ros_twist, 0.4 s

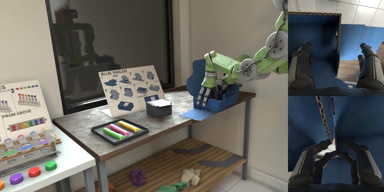R 615 -202 73, 60 2 -80, -3 100 0, 17, tips 18 -16 146, 18 16 147, -18 6 144, -18 -4 144. L 553 31 64, 12 1 -99, -10 99 -1, 126, tips 18 72 148, 18 -71 148, -18 -73 147, -18 73 147. Base. Camera -193 1085 426, 77 -59 -24, -62 -78 -7

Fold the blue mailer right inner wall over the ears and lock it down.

right_twist: {linear: {x: 0.001, y: 0.001, z: 0.000}, angular: {x: 0.00, y: 0.00, z: 0.00}}
right_gripper: {position: 0.016}
right_thumb: {thumb_x: 0.000, thumb_y: 0.000, thumb_z: 0.000}
right_index: {index_x: 0.000, index_y: 0.000, index_z: 0.000}
right_middle: {middle_x: 0.000, middle_y: -0.006, middle_z: -0.003}
right_ring: {ring_x: 0.000, ring_y: -0.005, ring_z: 0.003}
left_twist: {linear: {x: -0.009, y: 0.013, z: 0.018}, angular: {x: 0.01, y: -0.05, z: 0.00}}
left_gripper: {position: 0.126}
left_thumb: {thumb_x: 0.000, thumb_y: 0.004, thumb_z: -0.001}
left_index: {index_x: 0.000, index_y: 0.000, index_z: 0.000}
left_middle: {middle_x: 0.000, middle_y: -0.002, middle_z: 0.000}
left_ring: {ring_x: 0.000, ring_y: 0.000, ring_z: 0.000}
cmd_vel: {linear: {x: 0.000, y: 0.000}, angular: {z: 0.000}}
